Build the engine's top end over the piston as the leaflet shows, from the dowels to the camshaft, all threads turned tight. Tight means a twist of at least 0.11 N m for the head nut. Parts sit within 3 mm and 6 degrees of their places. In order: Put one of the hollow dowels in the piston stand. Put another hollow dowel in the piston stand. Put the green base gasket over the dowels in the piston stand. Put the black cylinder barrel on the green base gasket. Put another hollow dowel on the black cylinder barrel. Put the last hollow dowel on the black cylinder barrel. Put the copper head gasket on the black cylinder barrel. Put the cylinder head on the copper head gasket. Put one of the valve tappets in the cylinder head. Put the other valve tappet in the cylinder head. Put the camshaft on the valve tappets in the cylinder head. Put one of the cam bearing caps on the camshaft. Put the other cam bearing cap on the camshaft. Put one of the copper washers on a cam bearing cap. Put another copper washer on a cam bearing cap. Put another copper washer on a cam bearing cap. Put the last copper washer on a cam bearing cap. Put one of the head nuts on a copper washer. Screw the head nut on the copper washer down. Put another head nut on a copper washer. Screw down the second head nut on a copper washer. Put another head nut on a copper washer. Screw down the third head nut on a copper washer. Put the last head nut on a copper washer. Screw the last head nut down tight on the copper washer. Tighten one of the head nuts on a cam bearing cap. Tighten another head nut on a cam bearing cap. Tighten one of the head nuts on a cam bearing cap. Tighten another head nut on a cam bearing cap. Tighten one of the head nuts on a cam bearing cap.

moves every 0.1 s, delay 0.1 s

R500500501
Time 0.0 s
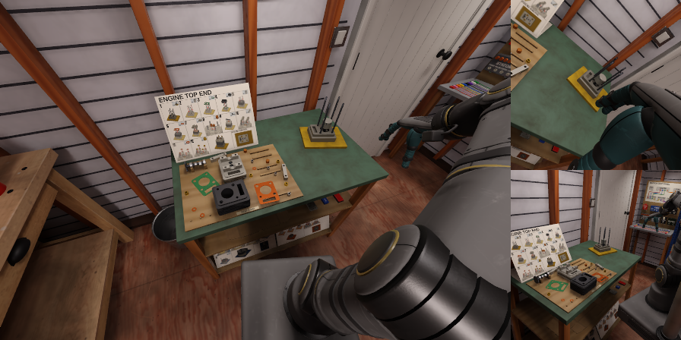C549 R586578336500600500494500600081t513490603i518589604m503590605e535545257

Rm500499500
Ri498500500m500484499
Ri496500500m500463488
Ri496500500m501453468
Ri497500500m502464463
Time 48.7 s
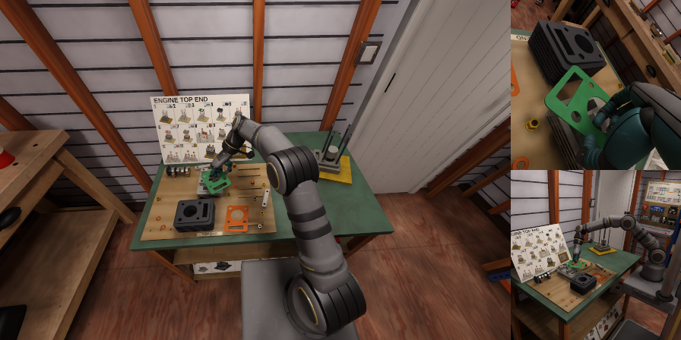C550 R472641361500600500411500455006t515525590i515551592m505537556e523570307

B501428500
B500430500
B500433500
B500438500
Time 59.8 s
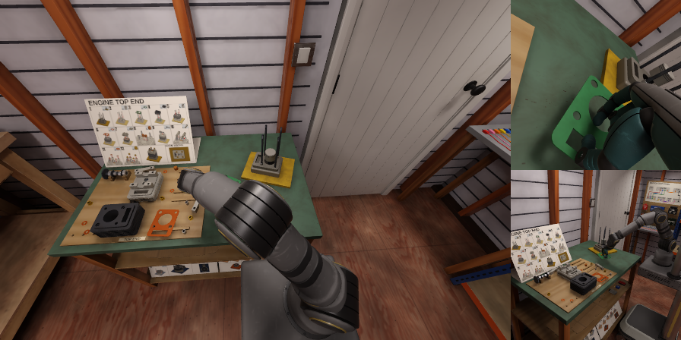C549 R467654349501600498554501584008t515524591i515552592m505538553e500562278

R497525493
R500514498
hold
hold
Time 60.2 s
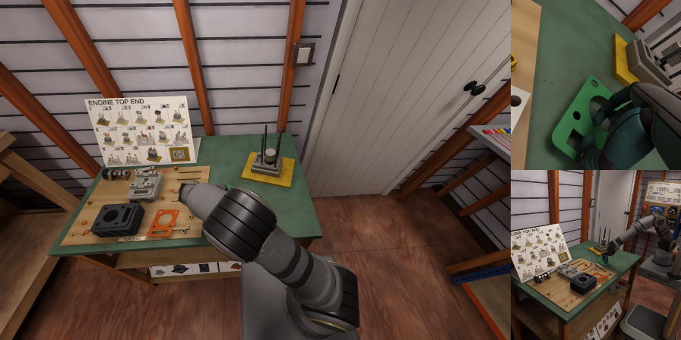C549 R465662346499600500558501581008t515524591i515552592m505538553e495566278

hold
R500502501
R500504501
R500506501499501500500
R501506500
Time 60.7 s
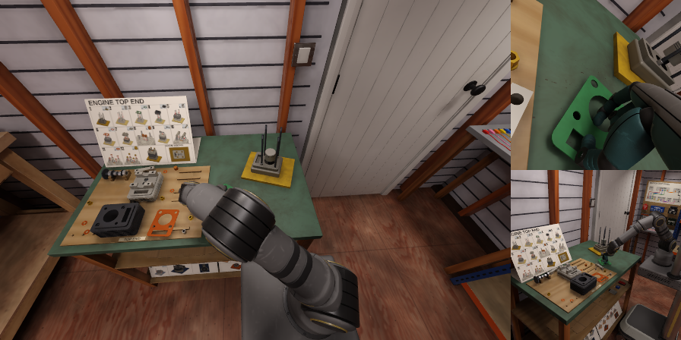C549 R465663346499600500558501581008t515524591i515552592m505538553e494567278

R501506500
R501505500500500499500
R501503501
hold
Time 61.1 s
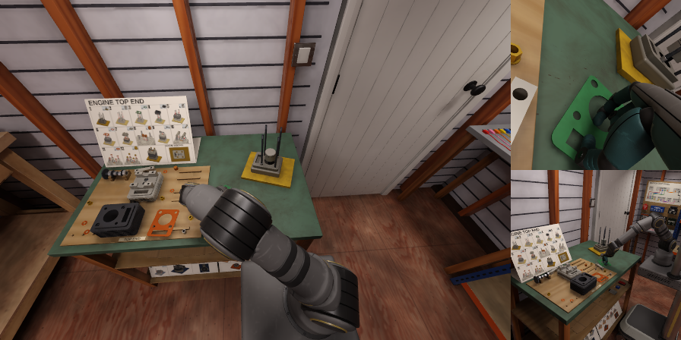C549 R465666346499600499559501581008t515524591i515552592m505538553e493568279

hold
hold
R501500500t500505498i500496498
Rt500502499i500499499
Rt500499500i500501500
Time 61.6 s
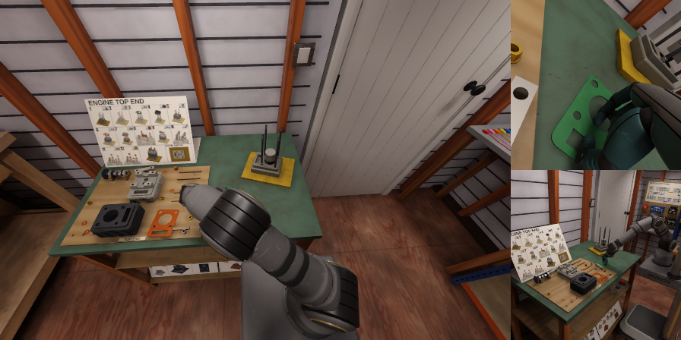C549 R465666346500600499559501581008t515524591i515552592m505538553e493569279

Rt500498500i500501500
Rt500497500i500502500
Rt500496500i500505500m500500501
Ri499505500m500499505
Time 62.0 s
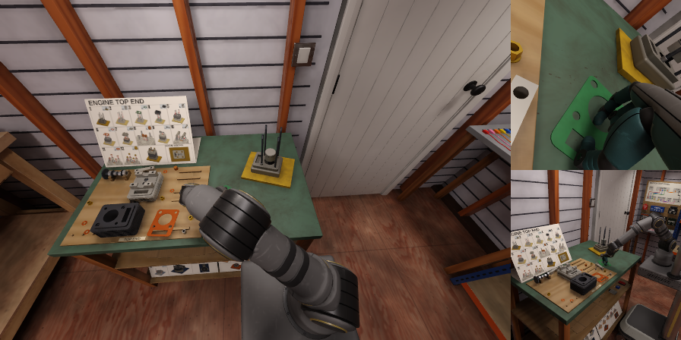C549 R465666346500600499559501581011t515522591i515554592m505538553e493569279

Rt499499500m500498506
Rm500499506
R501495501m500500505
R501490500
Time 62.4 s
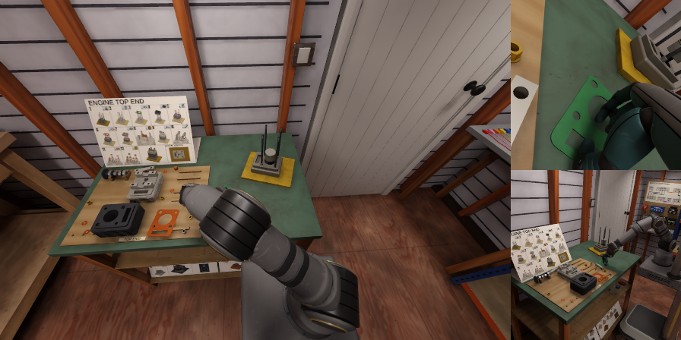C549 R465666346500600499559501581014t514520591i514558592m505536559e493569279

R501484500
R500481500m500500501
R500479501
R500481501
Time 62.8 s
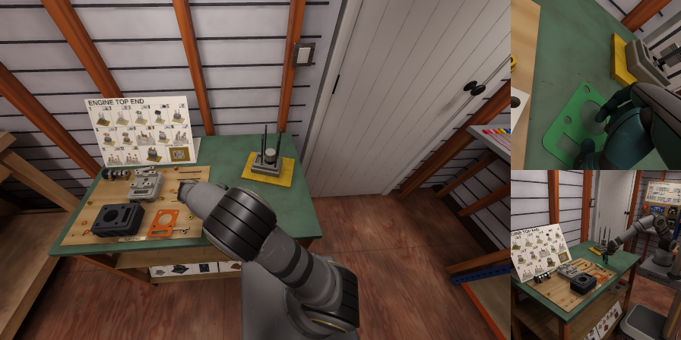C549 R465661346500600499559501581014t514520591i514558592m505536562e495567278

R501487501
R501493500
hold
hold
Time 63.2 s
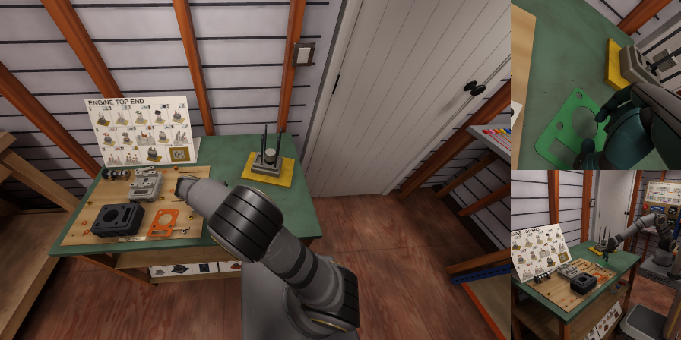C549 R465656346500600499559501581014t514520591i514558592m505536562e497564278

hold
R503500501499494501500t500499500i500501500
R505499502498488501500
R507498504497480502500
R509497505496474502500
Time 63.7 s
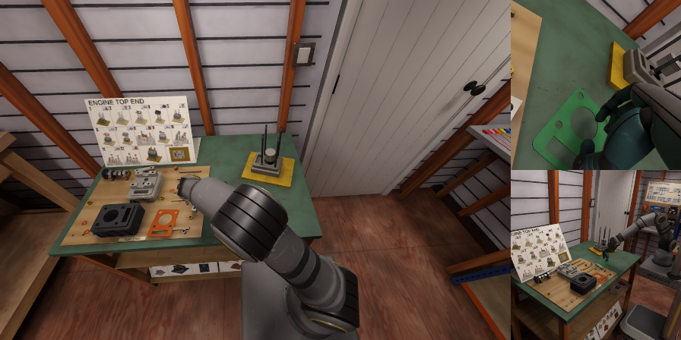C549 R466656347499600497552503586015t514520591i514559592m505536562e498563277

R511497505493467503500
R512497505491463502500
R512497506491460502500
R512497506491459501500
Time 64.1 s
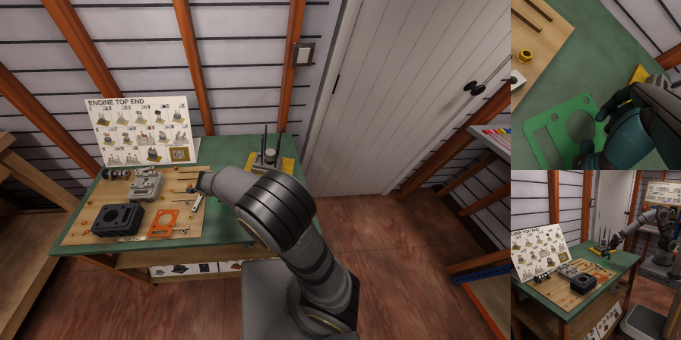C549 R469656348499599488515511598016t514519591i514559592m505536562e507558279

R512496507493459500500
R512496506494459499500
R512496505498458500500
R513497504501458501500
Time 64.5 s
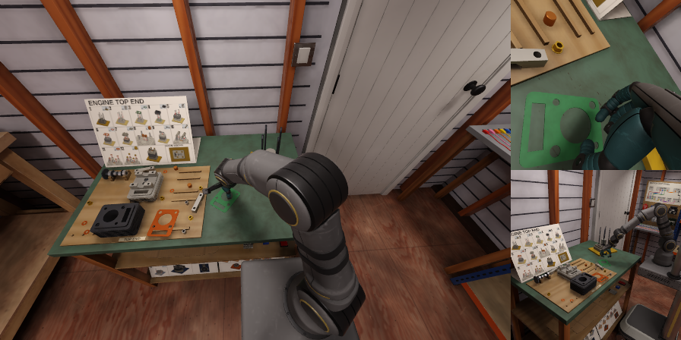C549 R473654350507598481467520592016t514519591i514559592m505536562e518555285

R513497504506461505500
R513497504510464508500
R512497503510469510500
R511498503509474510500
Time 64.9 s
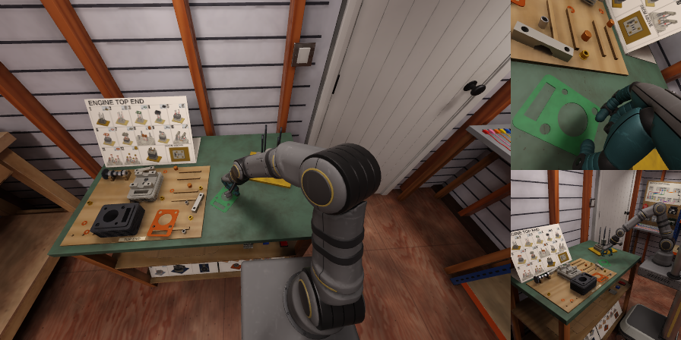C549 R477654351508599493428511568016t514519591i514559592m505536562e530555290

R507502503506482507500
R504508502503490504500
R501509501
R501507500500499501500
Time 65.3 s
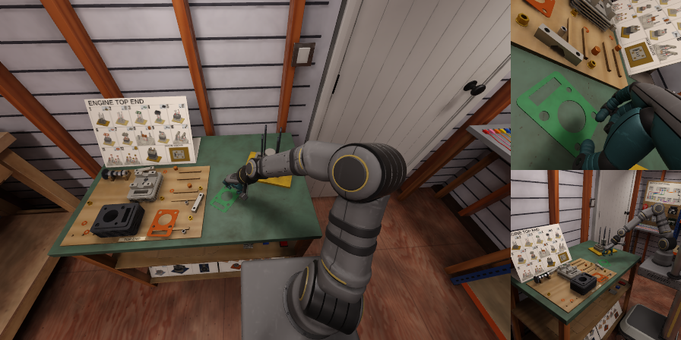C549 R479655352501600500415500553016t514519591i514559592m505536562e544558296

hold
R501500500
hold
R500500500
R498505496
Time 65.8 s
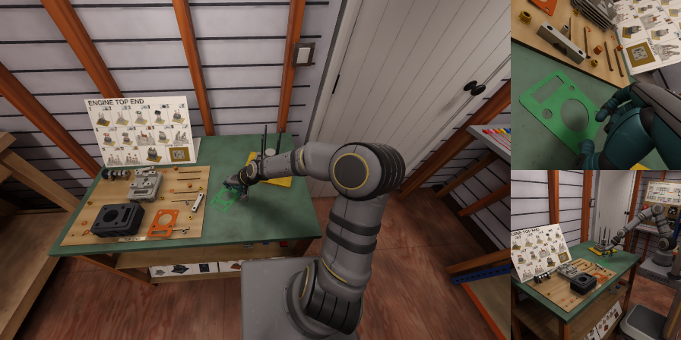C549 R479656352500600500415500552016t514519591i514559592m505536562e545559298

R495511491
R493515488
R493516488499500500500
R495516491
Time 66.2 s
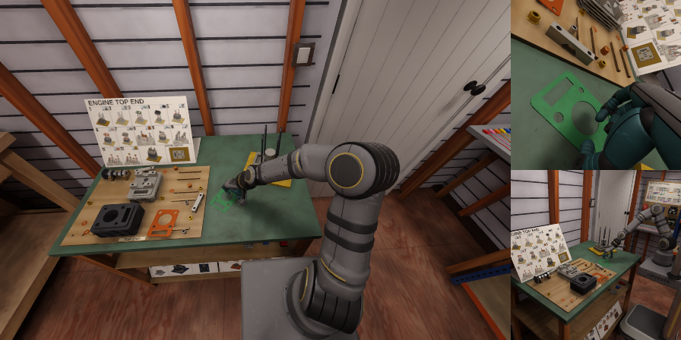C549 R477660349500600500415500552016t514519591i514559592m505536562e544559299

R498515495
R500512499
R501509500
R500505501
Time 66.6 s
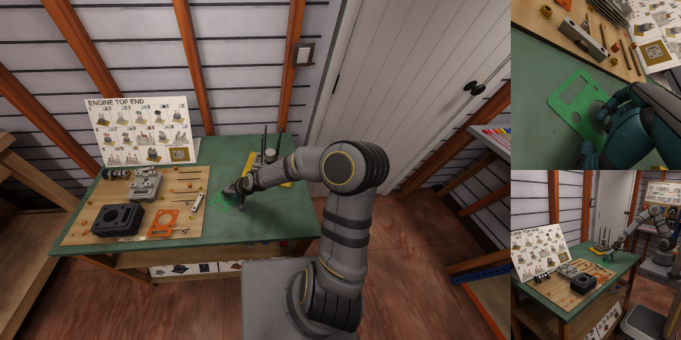C549 R476665347500600499415500552016t514519591i514559592m505536562e542561302

hold
hold
R501500500
Ri500501500
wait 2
R500501500t500502500i500498500
Rt501505500i501495500
hold
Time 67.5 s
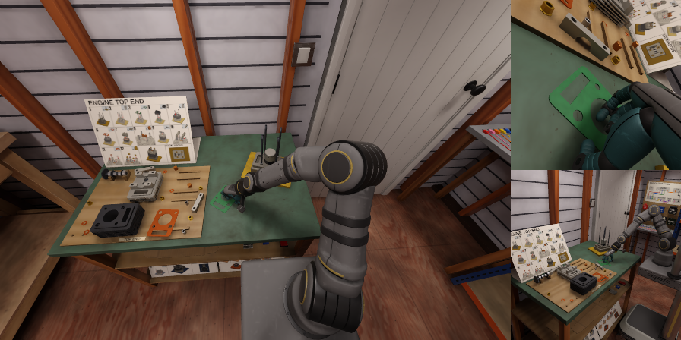C549 R476666347500600500415500552016t514520591i514559591m505536562e542562303

Ri501495500
Rt500502500i500495501
hold
Rt500499500i500499500
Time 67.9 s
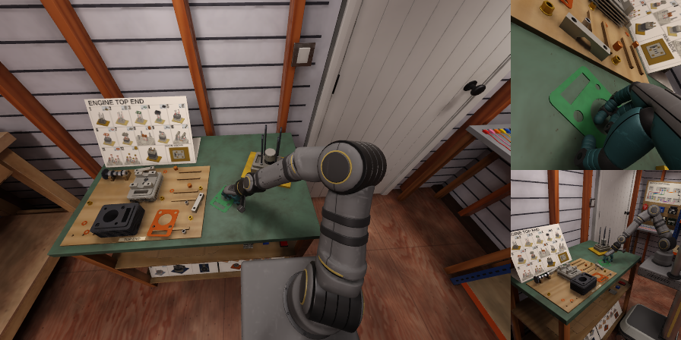C549 R476666347500600500415500552008t515524591i515553591m505536562e542562303

R501501500t500500499i500499499
Rt501504498i501495498m500500498
Rm500500497
Rt500504499
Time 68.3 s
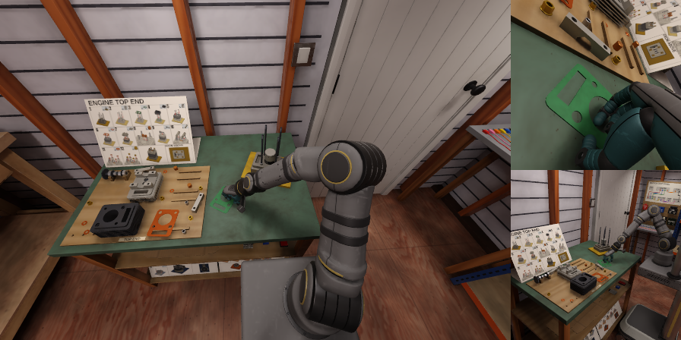C549 R476666347500600500415500552007t515524590i515551591m505536562e542562303

R501501500m500500497
hold
Rt500504498m500500497
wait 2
R501497500m500500498
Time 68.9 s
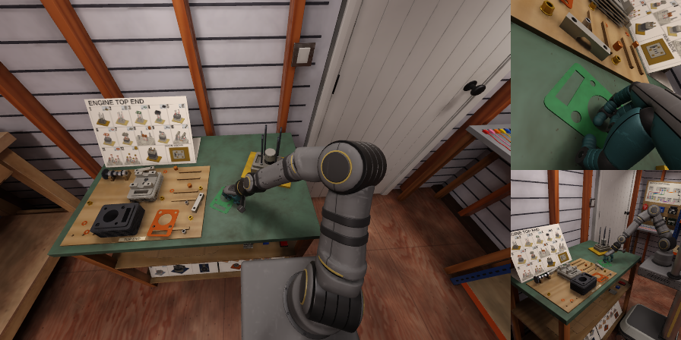C549 R476666347500600500415500552006t515525590i515551591m506536556e542562303

R501493500
R500490501m500500498
R501488501t500502499i500497499m500501499
R502483502500502500500t500501500m500501501
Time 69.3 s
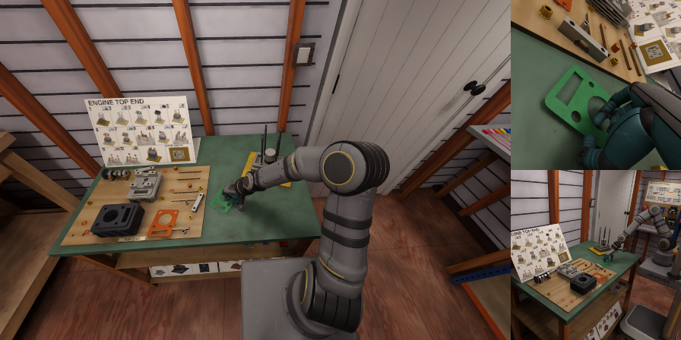C549 R476664347500600499415500552006t515525590i515551592m506536554e542561301

R505476504500505500500m500500502
R510465509500510500500
R515455515500516500500
R520445520500521500500
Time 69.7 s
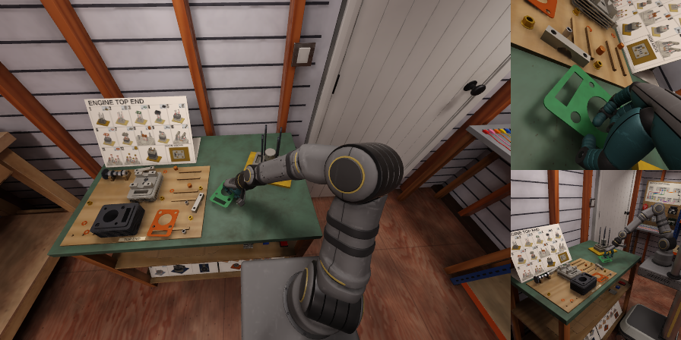C549 R478655349500600499419500559006t515525591i515551592m506537556e542557295

R523438522500525500500
R525434523500527500500
R526432524500528500500
R526432524500528500500t500502499i501497498m500500501
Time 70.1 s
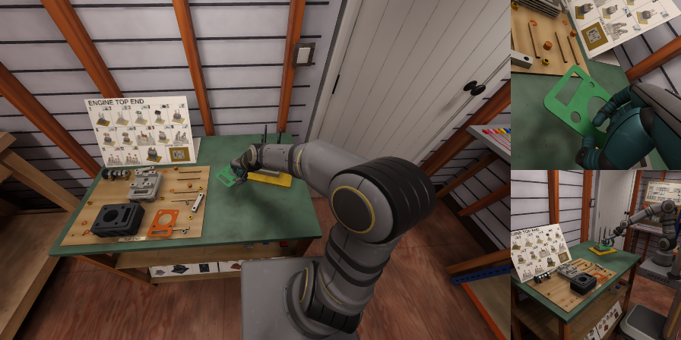C549 R486634357500600499440501580006t515525591i515551592m506537556e537550279

R526433524500528500500t500503499
R526439524500527500500t500503498i501496498m500501499
R526447524500526500500t500504498
R526465524500527500500m500500498
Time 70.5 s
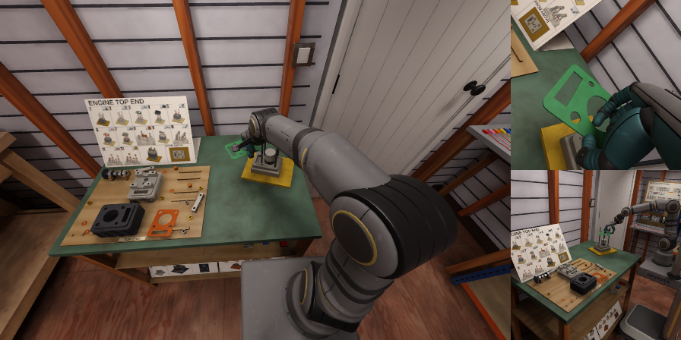C549 R495611365499600499469501595007t515525591i515551592m506537556e535548270

R528481526500530500500i501495497m500500498
R530494529500533500500
R532498531501535500500
R530499529501532499500
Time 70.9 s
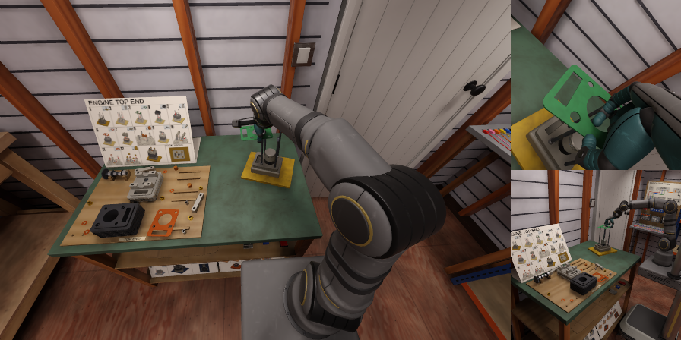C549 R504604374499600499505501600007t515525591i515551592m506537554e536549275

R525500524501527499500
R516506515500517500500
R508511508500509500500t500502499i500497498
R503511502t500501499m500500501
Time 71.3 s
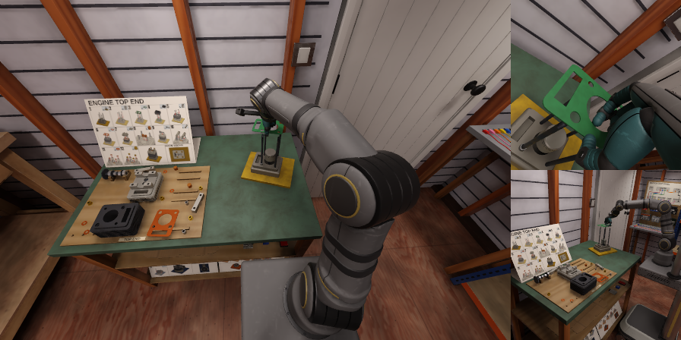C549 R512605381499600499534501594007t515525591i515551592m506537554e536551283

Rm500500502
Rm500500503
hold
hold
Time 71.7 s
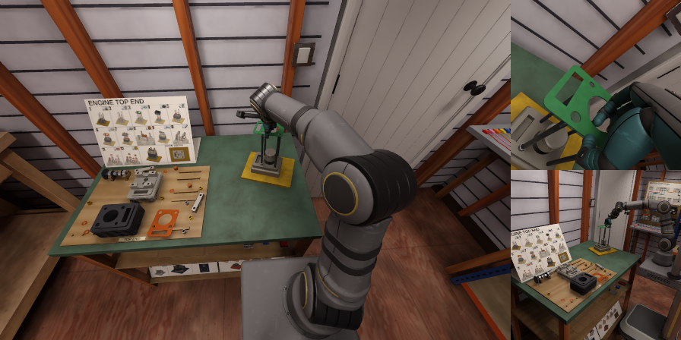C549 R513607382500600500536500593007t515525590i515551591m506537556e536552284

hold
hold
R500500501
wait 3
R501500500502500501500
R501501500504499502500
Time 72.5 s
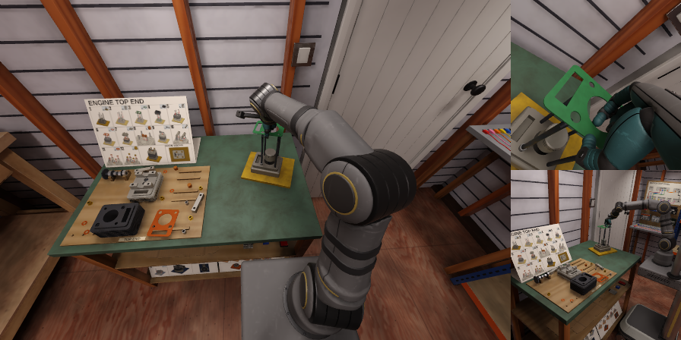C549 R512607382500600500536500593007t515525590i515551591m506537557e536552285

R501503499
R501504500502499502500
R501503500
hold
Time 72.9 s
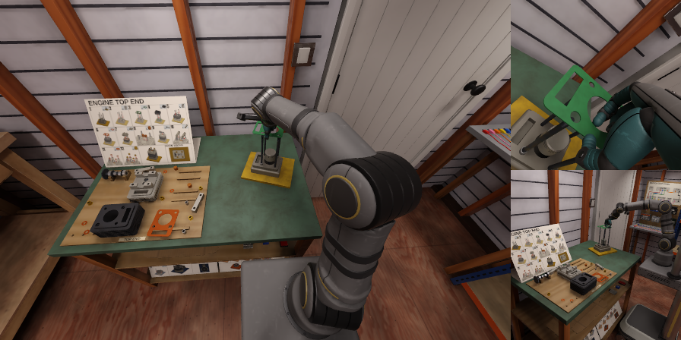C549 R512608382498600503535498594007t515525590i515551591m506537557e536551283

hold
hold
R500501501
R500502501
R500503501
